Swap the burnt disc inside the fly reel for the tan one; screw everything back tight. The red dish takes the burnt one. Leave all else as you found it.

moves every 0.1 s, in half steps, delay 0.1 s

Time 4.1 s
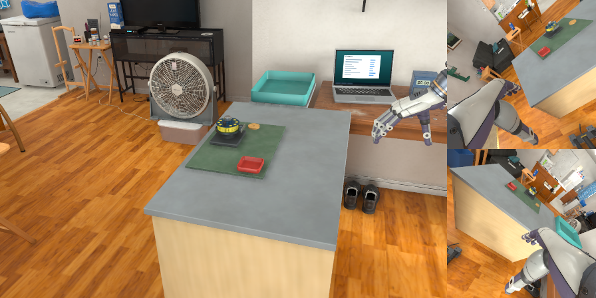C528 R694626547500600500405500532096t515488623i521606624m504606625r487607622l472604602e784529539 L606609460500600500595500468096t515512623i521394624m504394625r487393622l472396602e638593375

hold
B503500503
B510500512
B520500525
B531500537
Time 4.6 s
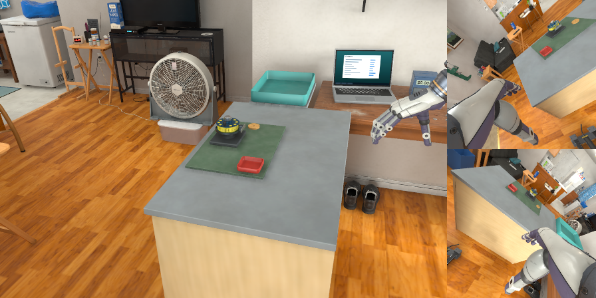C528 R689626547499600500405499530096t515488623i521606624m504606625r487607622l472604602e780529540 L604608457499600500595501470096t515512623i521394624m504394625r487393622l472396602e637593374

B541499548
B549497557
B555495565
B560491571
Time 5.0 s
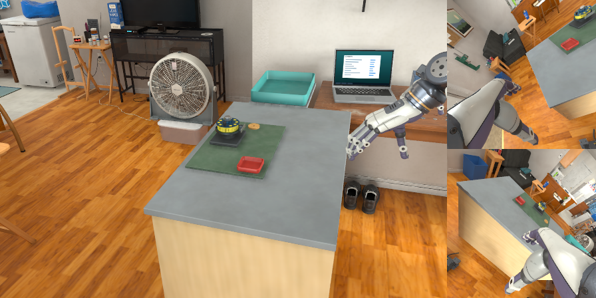C528 R653626541500600500401500515096t515488623i521606624m504606625r487607622l472604602e748529547 L582609439500600500599500485096t515512623i521394624m504394625r487393622l472396602e629593364

B564487576
B564484576
B564480578
B560477575
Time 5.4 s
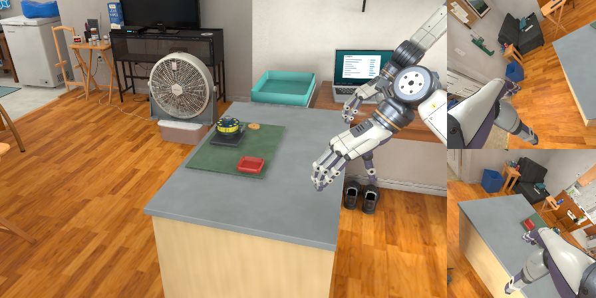C528 R602626528500600500400500492096t515488623i521606624m504606625r487607622l472604602e695529555 L556609413500600500600500508096t515512623i521394624m504394625r487393622l472396602e620593349

B554476569
B547476563
B539477555
B532479546
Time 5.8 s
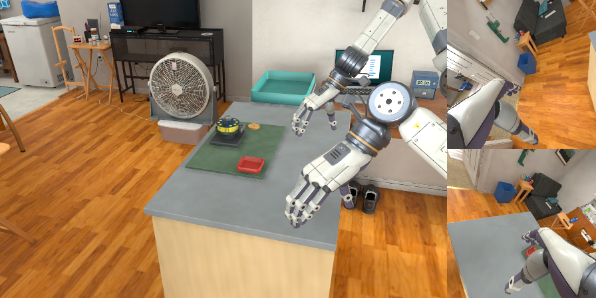C528 R562627511500600500404500472096t515488623i521606624m504606625r487607622l472604602e645529556 L540609389500600500596500528096t515512623i521394624m504394625r487393622l472396602e615593339

B523484534
B515489524
B506495511
hold
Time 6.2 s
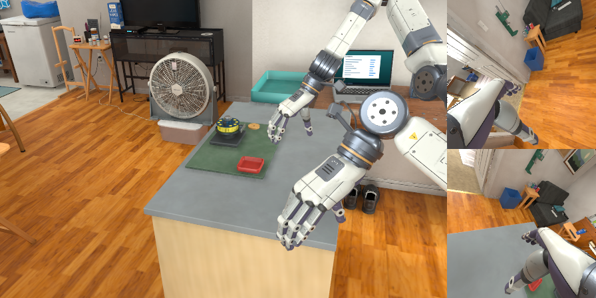C528 R546627503501600500407501463096t515488623i521606624m504606625r487607622l472604602e621529555 L535609379500600500593500537096t515512623i521394624m504394625r487393622l472396602e615593336

hold
hold
hold
hold
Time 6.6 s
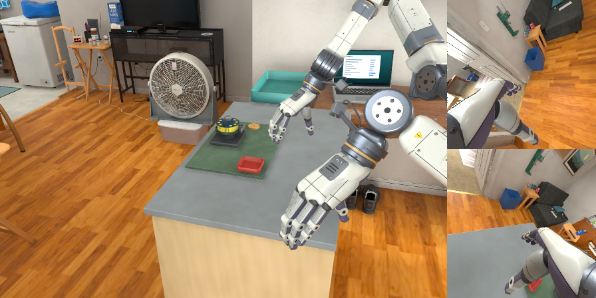C528 R547626503500600500407500463096t515488623i521606624m504606625r487607622l472604602e620529555 L537608379500600500593500537096t515512623i521394624m504394625r487393622l472396602e615593336

hold
hold
hold
R500508500e500508500 L500508500e500508500
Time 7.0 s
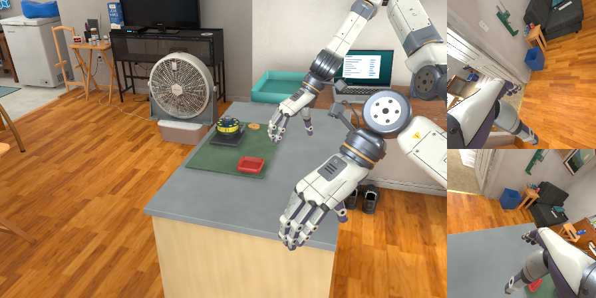C528 R547626503500600500407500463096t515488623i521606624m504606625r487607622l472604602e620529555 L536609379500600500593500537096t515512623i521394624m504394625r487393622l472396602e615593336

R500522500e500522500 L500522500e500522500
R500538500e499538503 L500538500e500536500
R500548500e496550506 L500548500e502544499
R500550500e494552507 L500552500e502548499
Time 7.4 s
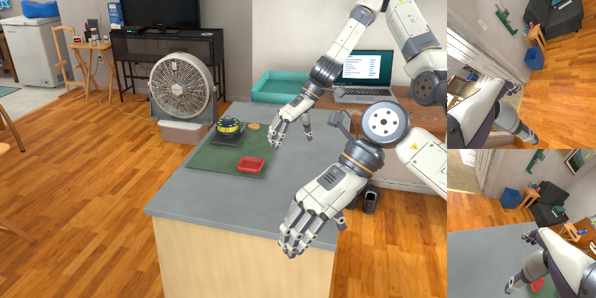C528 R546632503500600500407500463096t515488623i521606624m504606625r487607622l472604602e620533555 L536615379500600500593500537096t515512623i521394624m504394625r487393622l472396602e615597336

R500544500e497546503 L498544501e500542500
R500540500e498542501 L500540500e500540500
R500538500e500538500 L500538500e500538500
R500532500e502532495 L500532500e500536500
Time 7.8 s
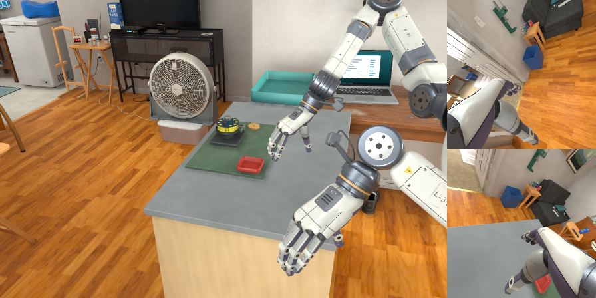C528 R546642503500600500407500463096t515488623i521606624m504606625r487607622l472604602e619544556 L536624379500600500593500537096t515512623i521394624m504394625r487393622l472396602e615607336

R500518500e507516486 L499518498e498524501
hold
hold
R500500500
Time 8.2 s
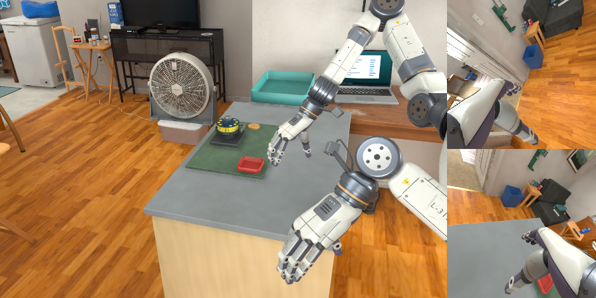C528 R546645503500600500407500463096t515488623i521606624m504606625r487607622l472604602e620548554 L536628379500600500593500537096t515512623i521394624m504394625r487393622l472396602e615612336

hold
hold
hold
Ri501500500r500489501l500498501
Ri502500500m501500500r500458494l502476507
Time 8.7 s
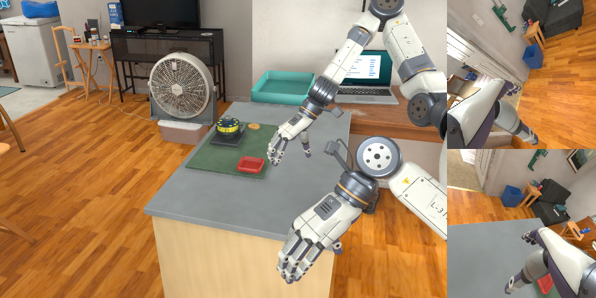C528 R546645503500600500407500463096t515488623i521606624m504606625r487607622l472604602e620548555 L536628379500600500593500537096t515512623i521394624m504394625r487393622l472396602e615612336

Rm502500500r502436467l506446496
Ri502500500m502500500r503447447l507438468
Rr502475452l504460454
Rl502487464
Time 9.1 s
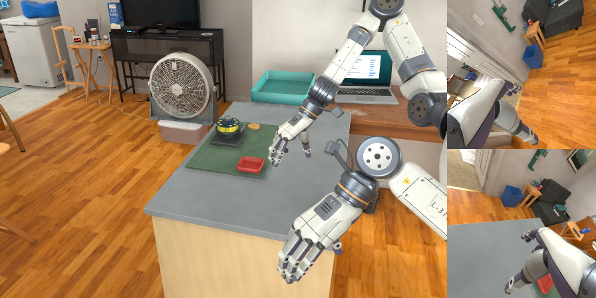C528 R546645503500600500407500463096t515488623i523605624m506606625r489544593l477552599e620548555 L536628379500600500593500537096t515512623i521394624m504394625r487393622l472396602e615612336

hold
Rt500501500i500499500m500499500r500500498l501501493
R492500517500506500500t500512501i500485501m500488500
R480498544500518500500
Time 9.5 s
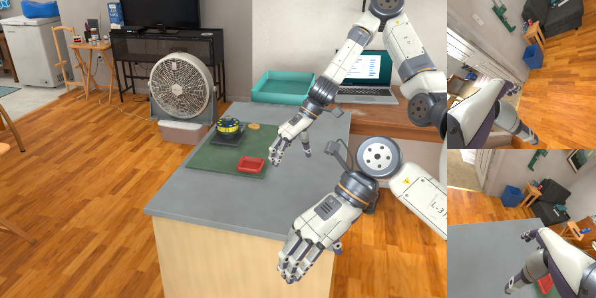C528 R546645503500600500407500463096t515488623i524605624m506606625r490540567l479539563e620548555 L536628379500600500593500537096t515512623i521394624m504394625r487393622l472396602e615612336

R468496571500528500500t500515501i500487500m500488500
R459496587500534500500t500513500i500489500m500488500
R456496593500536500500t500514500i500488500m500488500e500498496
R455496596500536500500t500513500i500488500m500488500e494498496
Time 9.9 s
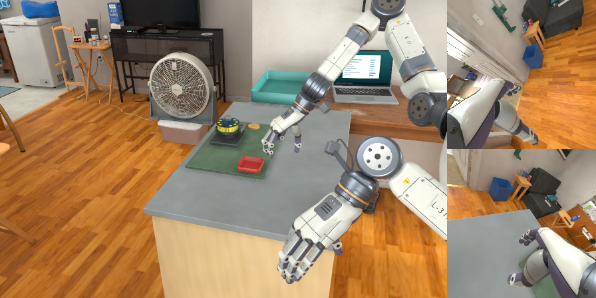C528 R540645516500600500402500481071t515504624i524588625m506592625r490540567l479539559e622548555 L536628379500600500593500537096t515512623i521394624m504394625r487393622l472396602e615612336

R453496597500536500500t500512500i500488500m500488500e488502498
R454496594502538499500t500510500i500495500m500488500
R455496596502538499500t500503500i500495500m500495500
R455496596501538502500t500502500i500497500m500495500
